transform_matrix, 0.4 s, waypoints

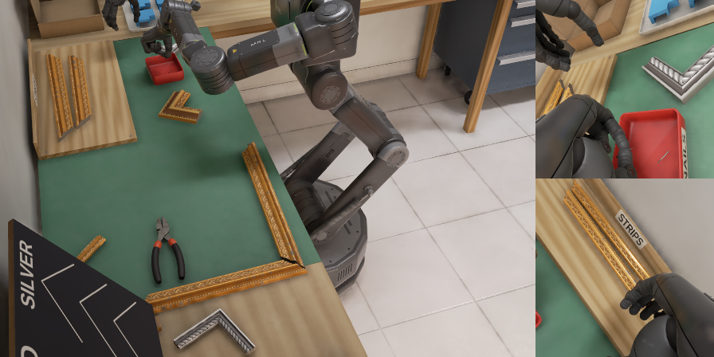R 490 -358 133, 2 -2 -100, 93 37 1, 60, tips 15 9 124, 20 84 126, 4 84 125, -13 85 122, -27 87 109. L 406 -226 65, 0 0 -100, -57 82 1, 0, tips 18 -39 106, 19 -50 107, 7 -44 65, -10 -42 57, -21 -42 52. Base. Camera 598 1468 1109, -22 -69 -69, -95 31 0
right matrix: -0.367 0.930 0.016 0.490 0.930 0.368 -0.022 -0.358 -0.026 0.007 -1.000 0.133; gripper: 0.060; thumb: 0.015 0.009 0.124; index: 0.020 0.084 0.126; middle: 0.004 0.084 0.125; ring: -0.013 0.085 0.122; little: -0.027 0.087 0.109
left matrix: -0.819 -0.574 -0.004 0.406 -0.574 0.819 0.004 -0.226 0.001 0.006 -1.000 0.065; gripper: 0.000; thumb: 0.018 -0.039 0.106; index: 0.019 -0.050 0.107; middle: 0.007 -0.044 0.065; ring: -0.010 -0.042 0.057; little: -0.021 -0.042 0.052
base: 0.000 0.000 0.000

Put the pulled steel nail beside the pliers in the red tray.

right matrix: -0.421 0.907 0.001 0.449 0.907 0.421 -0.001 -0.383 -0.002 0.001 -1.000 0.143; gripper: 0.061; thumb: 0.015 0.009 0.125; index: 0.020 0.085 0.126; ring: -0.013 0.084 0.122; little: -0.027 0.086 0.109
left matrix: -0.818 -0.575 0.001 0.406 -0.575 0.818 -0.001 -0.229 -0.001 -0.001 -1.000 0.065; gripper: 0.001; thumb: 0.018 -0.043 0.104; index: 0.020 -0.047 0.105; middle: 0.007 -0.045 0.065; ring: -0.011 -0.042 0.058
